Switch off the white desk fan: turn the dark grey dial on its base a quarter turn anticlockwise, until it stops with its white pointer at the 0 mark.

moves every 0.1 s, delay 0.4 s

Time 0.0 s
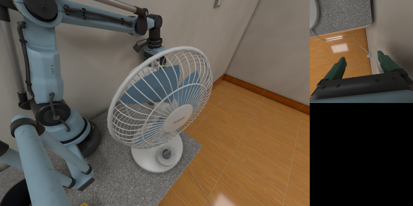C545 R500581389500600500432500573094

hold
R502495496499500500500
R504488490498501501500
R507479481497502502500
R510471473495503502500
R510465467494503502500
R510462464494503502500
R508460463495503501500
R507460463495503501500
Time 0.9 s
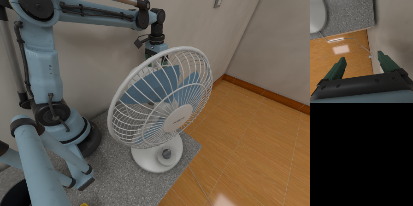C545 R502574384498600497433501574094

R506460462495503500500
R506461462496503499500
R506461461497502497500
R506461461498502496500
R507462462498501494500
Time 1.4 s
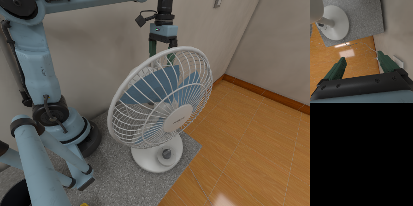C545 R506554365495599488437506578094

R507462462498501492500
R508463461499500490500
R508463460499500489500
R507466459499500490500
R505469457500500492500
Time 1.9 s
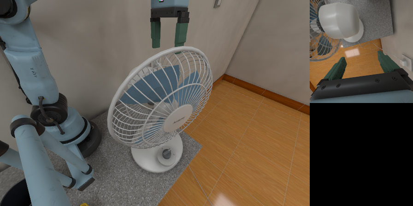C545 R509536347500599484440513579094

R501475453501501496500
R496482451503502501500
R493491455507503507500
R491499462510504511500
R491504471511504512500
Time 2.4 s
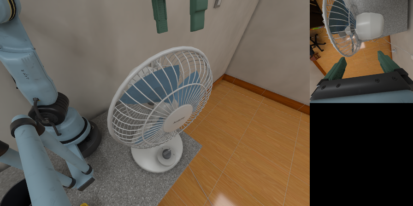C545 R512516323517597483444524579094

R491504478512503511500
R493503484510501508500
R495502489508501506500
R497502493505501503500
hold
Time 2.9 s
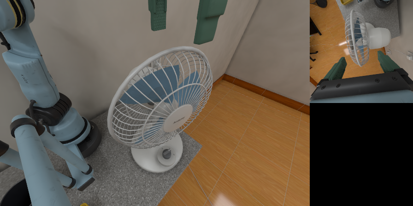C545 R507513303502600498447502585094

hold
R501501500
R501510499500501501500
R500520498
R500526498
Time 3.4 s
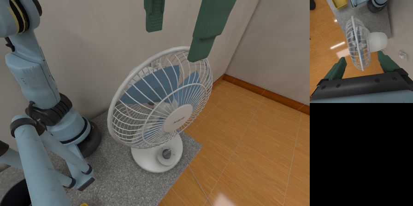C545 R505514299495599509448490585094

R500525499
R500521499
R499516500
R500509500
R500503500
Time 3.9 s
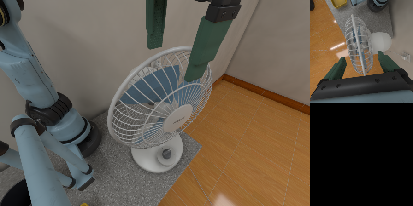C545 R506523298494599509449489585094

hold
R500499500499500500460
R500499500499500500460
R500500500500500500460
R500500500500500500460
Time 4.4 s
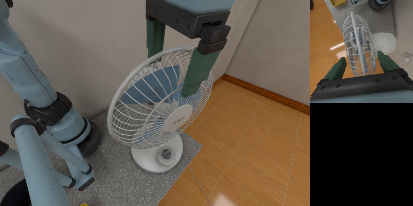C545 R505528298494599509449489585094

R501501499500500500490
R501501499500500500490
R500500499500501500490
R500497499
R500494499
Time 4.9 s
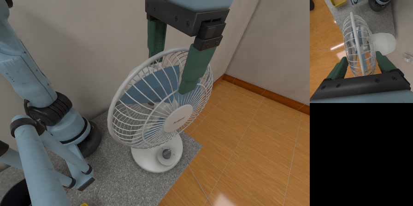C545 R505528298494599508449490585084

R500490500501500501500
R499487501
R499488501
hold
R500489501
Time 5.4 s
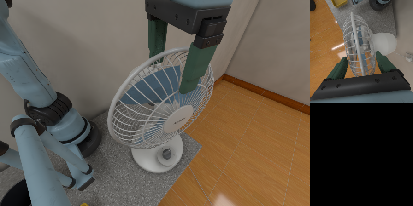C545 R506527298495600507450492586083

hold
hold
hold
R499495501503500502500
hold
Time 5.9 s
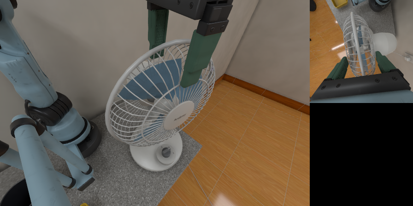C545 R506524298495600507449491586083

R499495500504500502500
hold
hold
hold
hold
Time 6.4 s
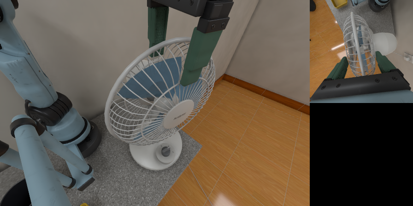C545 R505524298494600508449491586083

hold
R500495501503500502500
R500495501503499502500
R499494499503496502500
R499494497502492501500
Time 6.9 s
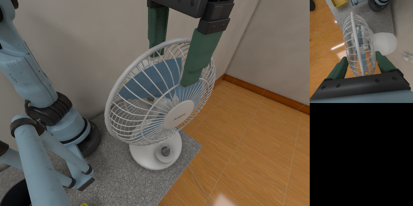C545 R505524298495600508449490586083

R498493495502488501500
R498494494502486502500
R498495494502485502500
R497496495502484502500
R497497495502485502500
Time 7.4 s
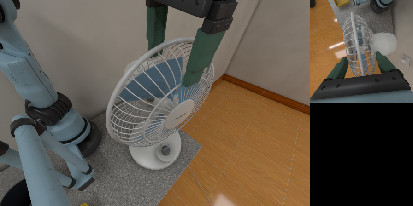C545 R505524297494599508442490581083

R497499496502486503500
R497500497502489503500
R497500498501492503500
R498501498501496503500
R499501499501498503500
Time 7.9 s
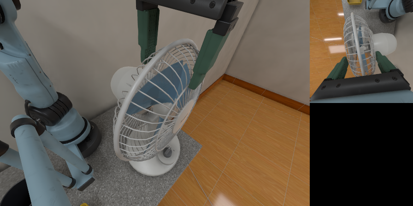C545 R505524294492599507422490562083

R499500500
R499504501500499501511
hold
hold
hold
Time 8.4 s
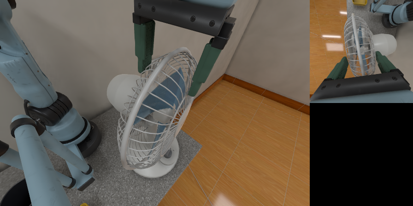C545 R504527293491599505416490554083

hold
hold
hold
hold
hold
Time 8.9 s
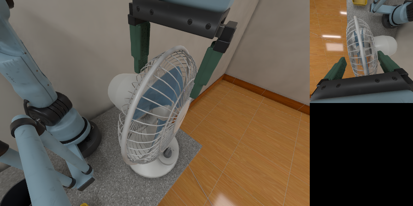C545 R503528293491599505416490553094

R502501505500501499500
R503501510500503498460
R503501509500502499460
R502501504500501500460
hold
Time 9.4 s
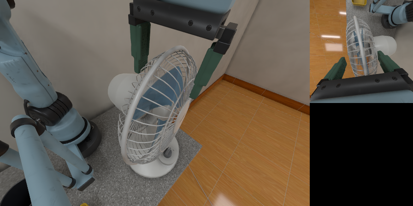C545 R503528293490599506416489553094

R501500500500500499460
R501501499499500499490
R501500499500500500490
R502498499500500500490
R501494499
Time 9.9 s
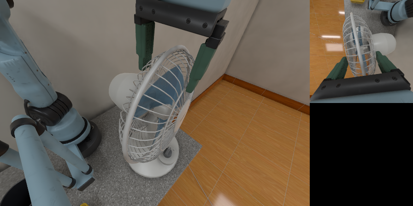C545 R504528297491599506417489555084

R500492500
R499490500
R499490500
R499493498
R499490497501499502500
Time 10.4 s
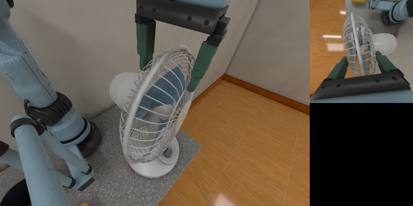C545 R504528296493600505417492556083

R499490496501499503500
R499492496
R498495496502499503500
R499495497
R499495497501499504500
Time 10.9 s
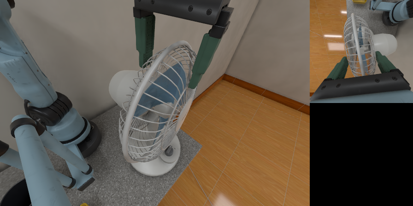C545 R504525295494600505417492555083

R499495497501499504500
R498495497
R499495498
R499495499
hold
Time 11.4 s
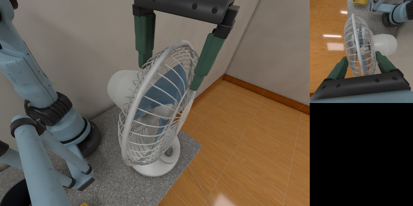C545 R504525293492600505417491554083

R499495500502499503500
hold
hold
hold
R498495499
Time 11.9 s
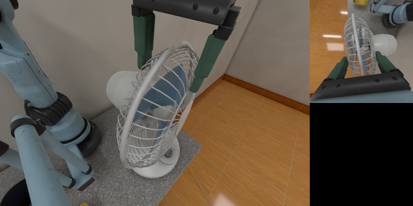C545 R504525293492600505416491554083

R497495498
R496495497
R496495497
R497495497
R497495496
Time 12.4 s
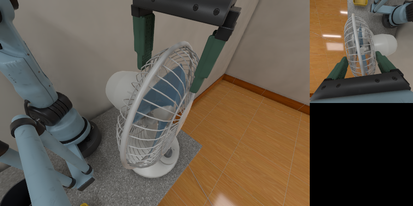C545 R504525292492600506416490553083

R497494496
R496494497
R497495498
hold
hold
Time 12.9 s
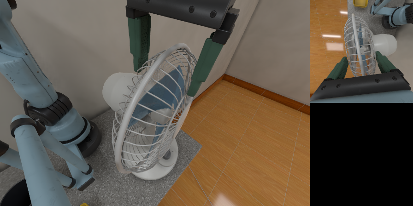C545 R502525290492599506416490553083

hold
hold
hold
R498495501
hold
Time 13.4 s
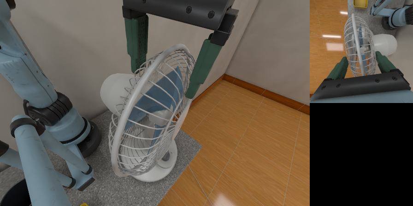C545 R502525289492599506416490553083

R499495501
hold
hold
hold
R499497500501499503500
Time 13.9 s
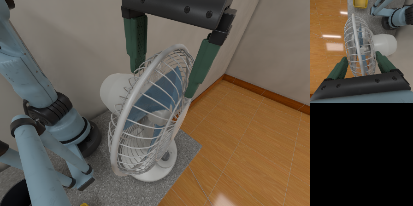C545 R501525290492599506416490553083

R499500501501498503500
R499501501
R500500501
R500499502
R499498505
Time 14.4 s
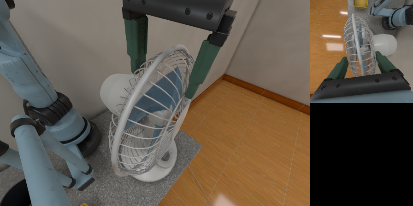C545 R502526290491599505416490553083

R499499507
R499504508501500500511
hold
hold
R502503500
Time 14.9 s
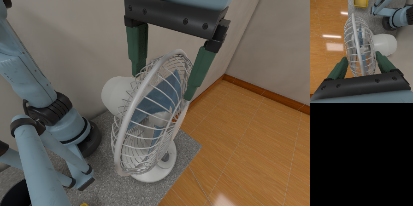C545 R502527291492600504415491552083

hold
hold
hold
hold
hold
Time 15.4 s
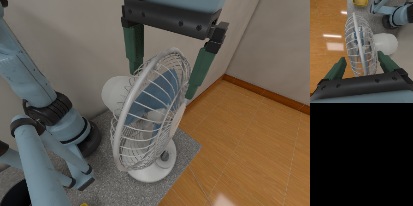C545 R502528293492600505415491552094

hold
R501500499
hold
hold
R500489502
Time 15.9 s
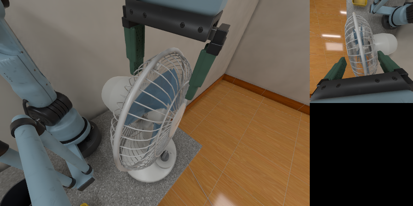C545 R502528293491599505415490552094

R500479505
R502477507498499498500
R505482508495497495500
R507480511492495492500
R508476515490494491500
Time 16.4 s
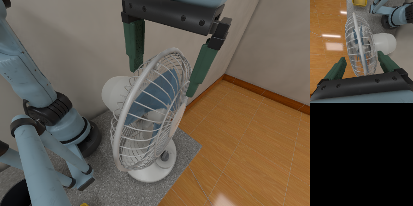C545 R502526293492600505415490552094

R508476521489492490500
R507481527489490491500
R505492533489488495500
R504504537489487500500
R502517536488487504500
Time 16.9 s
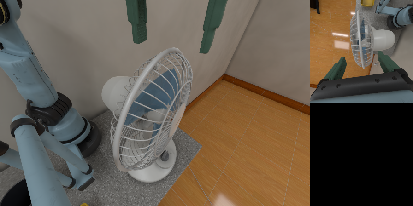C545 R504515298501600495412503547094

R500527534487488507500
R499535531487490508500
R499539527487491508500
R499542523486491508500
R500545520485491507500
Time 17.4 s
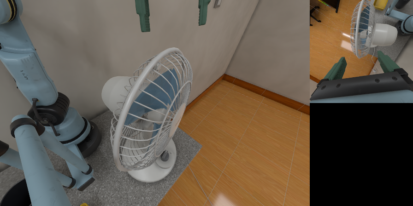C545 R507515317509596473404515523094

R502547517485492506500
R504548513485492505500
R507548509485491504500
R510547505485490503500
R514547501485491502500
